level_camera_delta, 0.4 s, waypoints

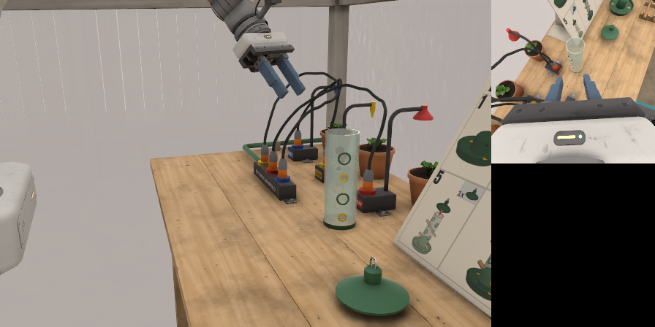R 80 111 886, 48 74 -48, -71 0 -71, 40. Camera 344, -1 28 96, 100 2 0

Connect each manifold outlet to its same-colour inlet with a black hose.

R426467486500501500500
